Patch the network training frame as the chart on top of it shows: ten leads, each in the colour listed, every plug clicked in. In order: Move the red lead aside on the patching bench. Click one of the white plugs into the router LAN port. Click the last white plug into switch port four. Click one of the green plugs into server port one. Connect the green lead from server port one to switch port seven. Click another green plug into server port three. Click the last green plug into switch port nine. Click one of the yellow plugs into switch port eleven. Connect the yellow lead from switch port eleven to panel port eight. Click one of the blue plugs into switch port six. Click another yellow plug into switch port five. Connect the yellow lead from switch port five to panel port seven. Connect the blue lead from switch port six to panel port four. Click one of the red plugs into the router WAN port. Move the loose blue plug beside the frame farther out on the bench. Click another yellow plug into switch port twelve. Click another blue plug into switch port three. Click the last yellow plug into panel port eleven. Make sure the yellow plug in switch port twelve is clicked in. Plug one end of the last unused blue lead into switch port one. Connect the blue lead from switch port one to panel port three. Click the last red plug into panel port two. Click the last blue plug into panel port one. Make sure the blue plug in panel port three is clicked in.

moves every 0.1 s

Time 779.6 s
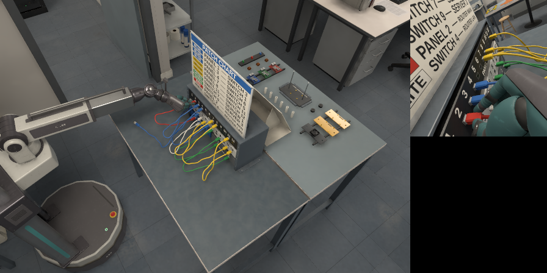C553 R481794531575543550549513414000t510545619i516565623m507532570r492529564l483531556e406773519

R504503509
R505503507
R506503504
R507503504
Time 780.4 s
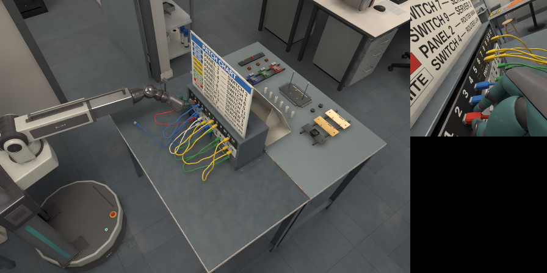C553 R481795531575543550552507415000t511544619i516566623m507532570r492529564l483531556e405774519

R502503496493495495500
R500502496
R500502497499499500500
hold
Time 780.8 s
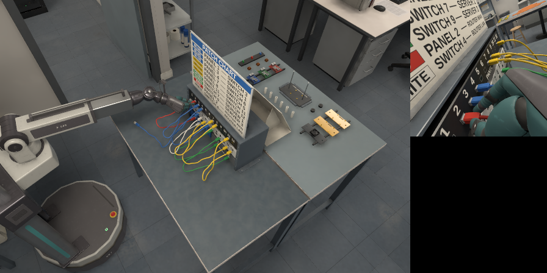C553 R480795530575544550555501417000t513543620i516565623m507532570r492529564l483531556e404775517

hold
hold
R502500500502501501500
R503500503505503503500
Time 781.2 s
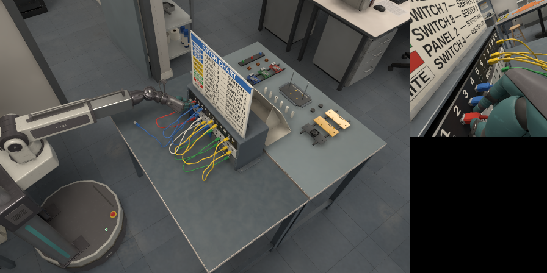C553 R481795530575543550555503416000t512543619i516565623m507532570r492529564l483531556e404775517

R503500506506503504500
R504501508505503503500
R505502507503502502500
R507503506502501502500
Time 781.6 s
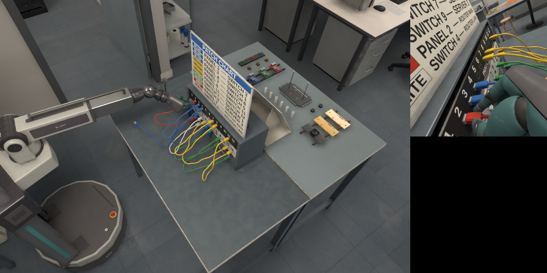C553 R481795531575543550550511414000t510544619i516566623m507532570r492529564l483531556e405773519

R509503504
R509502503
R508501505
R507501507
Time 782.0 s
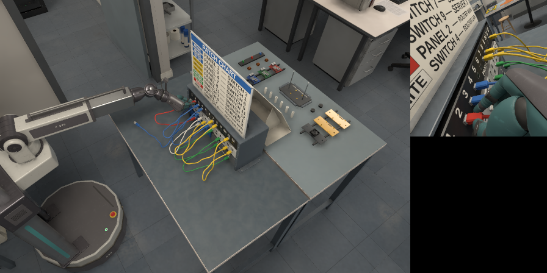C553 R481794531575544549549512414000t509545618i515566623m507532570r492529564l483531556e406773520

R506502509
R505503510
R506503507
R508503505t512532478
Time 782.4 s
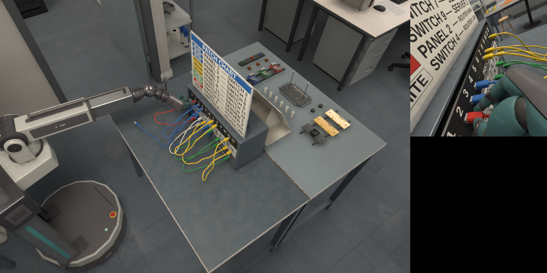C553 R481794532575544549549512414000t509546618i515567623m507533570r492529564l483531556e406773520

hold
hold
hold
hold
R506503501495495496500
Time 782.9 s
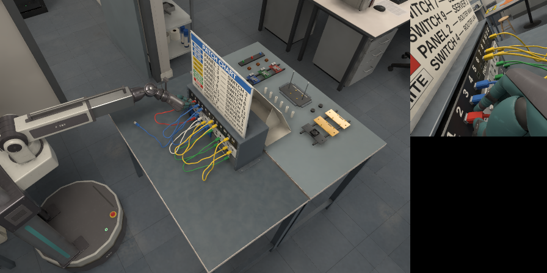C553 R481794532575544549550511414000t509546618i515567623m507533570r492529564l483531556e406773520

R504504497491493493500
R502503496493495495500
R501502496
R501502497
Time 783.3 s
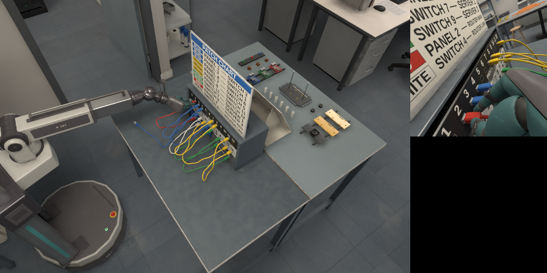C553 R481795531575543550555501417000t513544619i516566623m507532570r492529564l483531556e404776517

hold
hold
hold
hold
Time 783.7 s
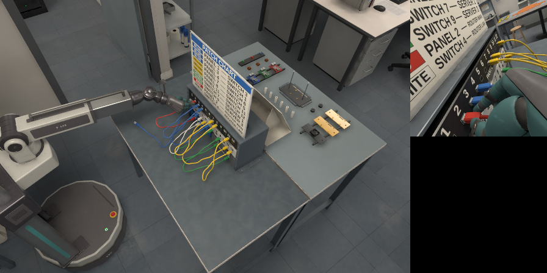C553 R481795531575543550555501417000t513544619i516565623m507532570r492529564l483531556e404776517

hold
hold
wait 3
R501500497t508531480i508455478m500500502r499500500l500500502
R500500497t505514492i504471490m500500503r499501505l501499505
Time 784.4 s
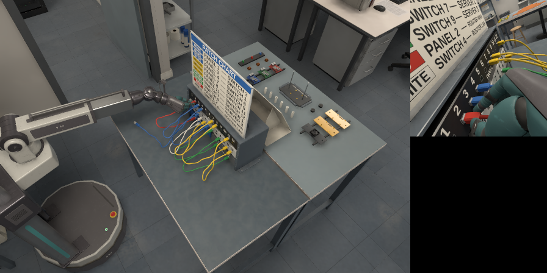C553 R481795530575543550555501417000t513544619i516565623m507532570r492529564l483531556e404776517

R500500497t503492501i500494499m500502509r499502512l500500509
R499499497t502486502i498504500m499503514l499502512
R498498497t502486502m499503512l499502509
R496496498i498506500m500502508r500501503
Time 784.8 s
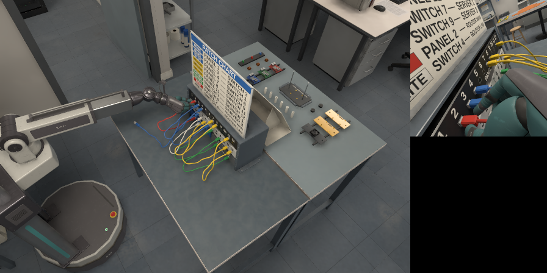C553 R480795529575543550555501417005t515530622i515566623m506535583r491531576l482532568e403775516

R488491494499498500500t500496500i500502500r500501502
R479488490498495501500t500501500l500501502
R466499490494484502500
R458513492490472503500
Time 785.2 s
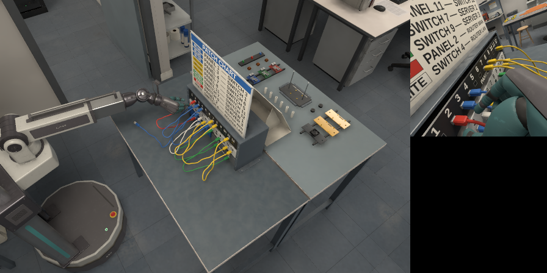C553 R470792526568547556564498424010t516527622i515568622m507536587r491532579l482533570e394772508

R459519494489470503500
R465519495490474502500
R469520496491475502500
R470521497492475502500
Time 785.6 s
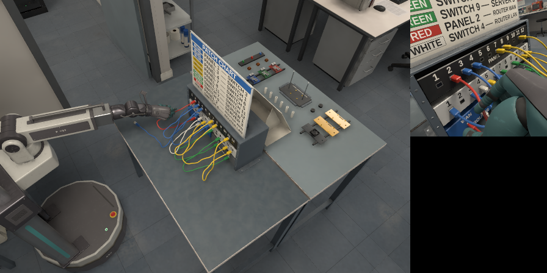C553 R453801524541559570589491456009t516528622i515568622m507536587r491532579l482533570e383776491

R471520497493474501500
R470522497493473500500
R466525496492469500500
R462528496492464500500
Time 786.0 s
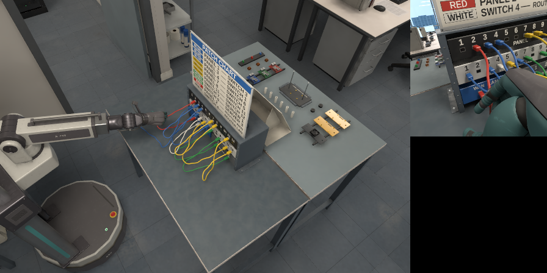C553 R438811522511568573599488495009t516528622i515568622m507536587r491532579l482533570e381781479

R460528495492463501500
R461528495491463502500
R461529496490463502500
R463528497490464502500
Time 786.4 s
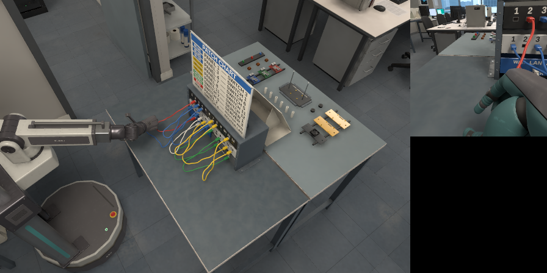C553 R419824520474577559587492548009t516528622i515568622m507536587r491532579l482533570e385786471

R467525498491468502500
R474520498493475502500
R486511499496487502500
R496504500
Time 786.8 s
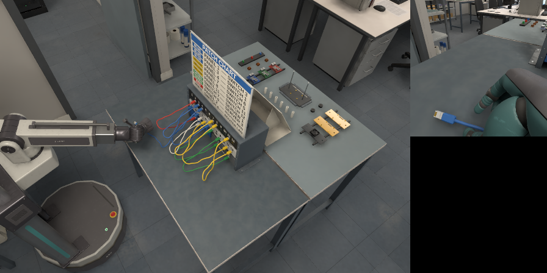C553 R407832518457581539566499575009t516528622i515568622m507536587r491532579l482533570e389790472

hold
R501501500500499501500
hold
hold
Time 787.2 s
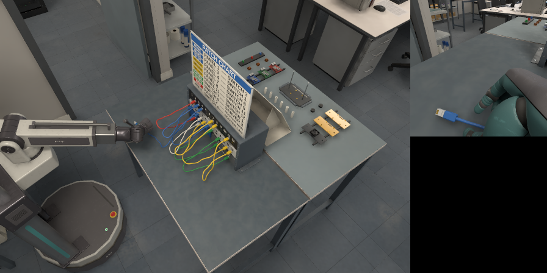C553 R407833518455581538565500576009t516528622i515568622m507536587r491532579l482533570e389790472

hold
R495505509502501497500
R488510518505502494500
R485513521507503494500
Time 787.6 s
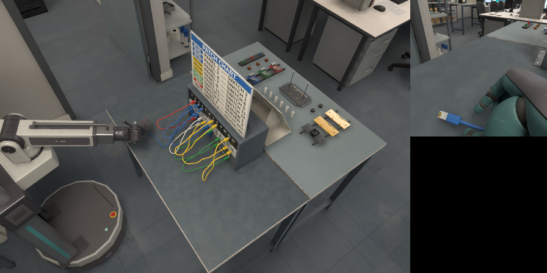C553 R405835521459581542565494575009t516528622i515568622m507536587r491532579l482533570e385793474

R486514520507503495500
R490517516505502495500
R493520511504501497500
R496515506
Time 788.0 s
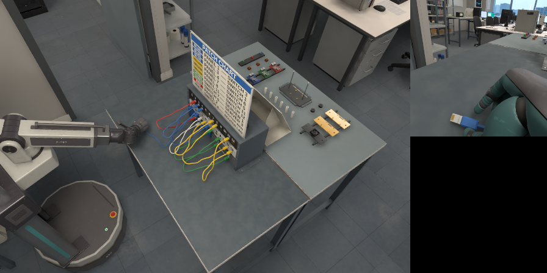C553 R400841528466580549567484573009t516528622i515568622m507536587r491532579l482533570e378801477

R499508502
Rt499499500
hold
R501503502500500499500t497498500
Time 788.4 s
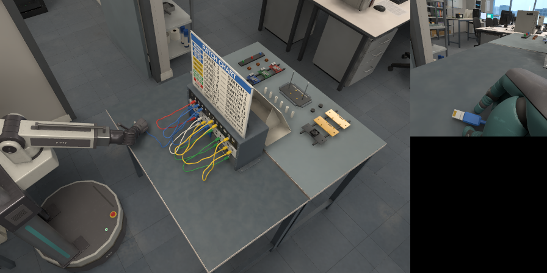C553 R400844529466580550567483572008t517529621i515568622m507536587r491532579l482533570e377803477

Rt497498501
Rt496498501
hold
Rt495498501
Rt496499501i500502501
Rt497503500i500499500
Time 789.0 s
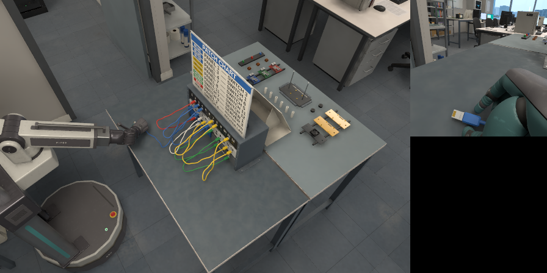C553 R400844529466580550567483572009t517528622i515569623m507536587r491532579l482533570e377803478

R500503502i500498500
Rt497504500i500495499
Ri500497500
hold
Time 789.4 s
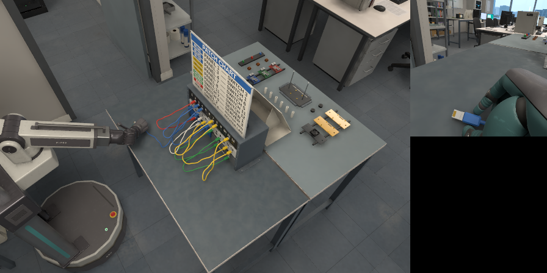C553 R400844529466580550567483573005t518530622i515565622m507536587r491532579l482533570e377803478

Rt497504500
Ri500497500
Rt498504500i501496499
Rt497505500i500499500
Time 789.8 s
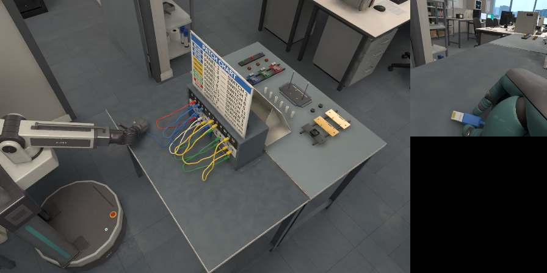C553 R400844529466580550567483572003t518531622i516563622m507536587r491532579l482533570e377803478

Rt497505500i499503501
Rt497505500i499506501
Rt497506499
Rt497506499
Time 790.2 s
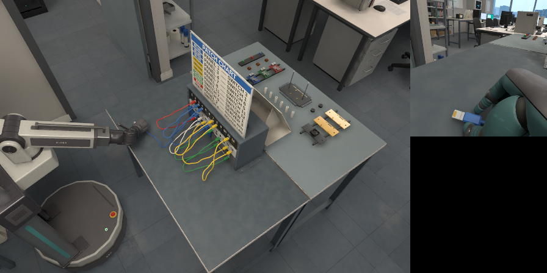C553 R399844529466580550567483572002t518535623i515568623m507536587r491532579l482533570e377803478

Rt497506499
hold
Rt496504500
Rt497504500
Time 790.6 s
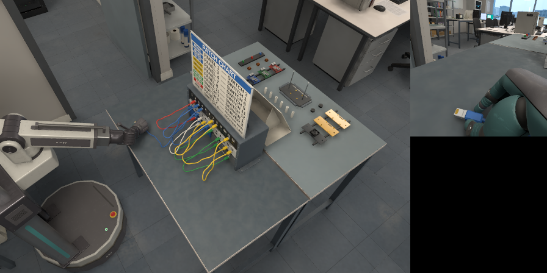C553 R399844529466580550567483572000t518539623i515568623m507536587r491532579l482533570e377803478

hold
Rt497502499i500498500
Rt498513494i502485497m500499498r500499497l501499499
Rt500523488i504473493m500498496r500499496l501499496
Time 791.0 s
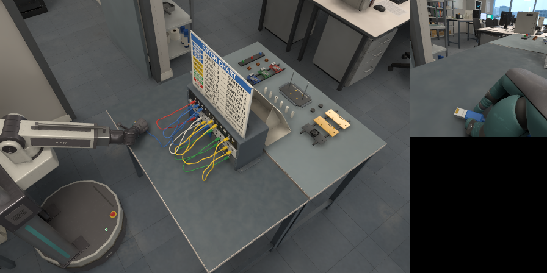C553 R399844529466580550567483572000t518541622i515566623m507536586r491531578l482532570e377803478

R501500501t502529483i506467488m500498496r500499496l502499496
R501496500t501524487i505473491m500498496r500499496l502499496
R500490500t499516492i502483496m500498496r500499496l502500496
R500483500t498512495i502487497m500498496r500499496l501499496
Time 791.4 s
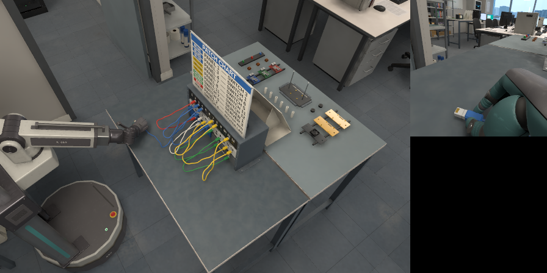C553 R399841529467580550567483572000t518541621i515565623m506534583r491530573l484531564e377801478

R501478501m500498496r500499496l501499496
R501480501m500499496r500499496l500499496
R501485501t499513495m500499496r500499496
R500492500m501499496r500499496l500500498
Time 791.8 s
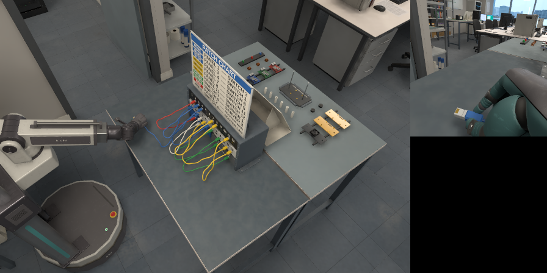C553 R399833529467580550567483572000t518541622i515565623m506533579r492529569l483530559e376794478

Rt500513494m501499496r500500496l500501498
R501500501m500499496r500500496
hold
Rt500512495m500499496r500500497
Rm500499496r500500497
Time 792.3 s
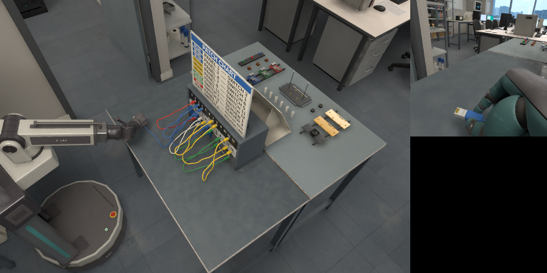C553 R399833529466580550567483572000t518541621i515565623m507533576r492529565l483531557e376794478

R501490503496501501500
R502475508491503501500m500500496
R503461511488505500500
R505452513486507500500t500515494i502483496
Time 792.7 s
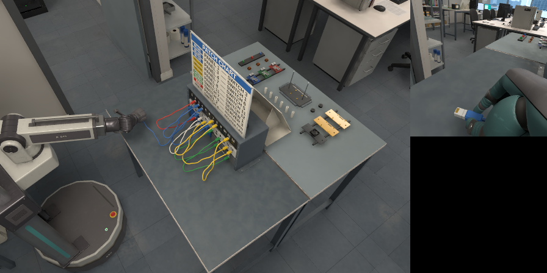C553 R400823532468585542570491571000t518541621i515565623m507532571r492529564l483531557e375782482

R510449510487512501500t501518492i503479495
R516450505491518500500t501521490i504476493
R520451501495522499500t502524487i505474491
R522452499497524499500t502527485i505471490
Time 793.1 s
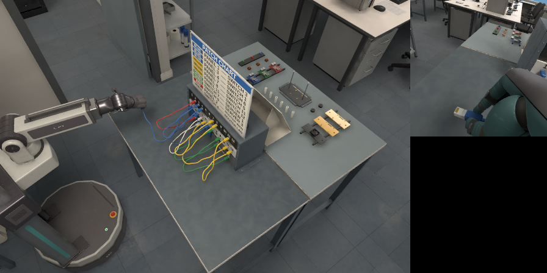C553 R406800534477590536585501552000t518541622i516564623m507532571r492529564l483531557e372759490

R524452498498525499500t502528484i504470489
R524453498498525498500i503469488
R525461498499526498500t502527485
R528473498500527499500
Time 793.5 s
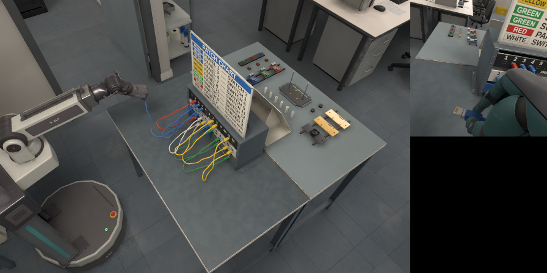C553 R417780533494592540599500516000t518542621i517565623m507532570r492529564l483531557e371743496

R532487496501526499500
R534499496502526498500
R534505496503527498500
R534507495504527498500
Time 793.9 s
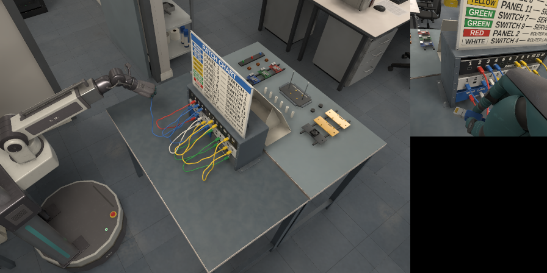C553 R430777531509590542598499481000t518542621i517564623m507532570r492529564l483531557e376740503

R535508495503526498500
R535508496503526499500
R536511498504527498500t503527485
R538516500504527497500
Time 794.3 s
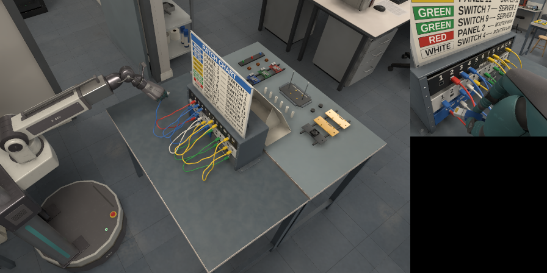C553 R447780529530587540580500440000t519542621i517564623m507532570r492529564l483531557e386743512

R540522504504525497500
R542529509505522496500
R539532512504516497500
R532529514502508498500
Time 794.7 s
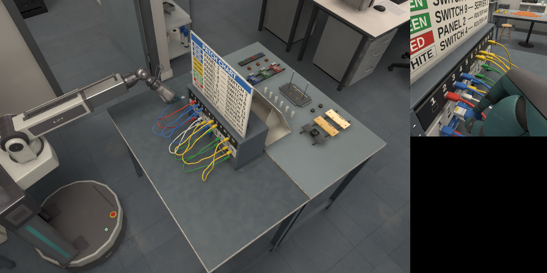C553 R465790532546582534557502418000t520542621i517564623m507532570r492529564l483531557e402753524

R521521511500503499500
R509510505500501500500
Rt501523488i503474491m500500499l501500500
Rt500514494i501483496r500500498
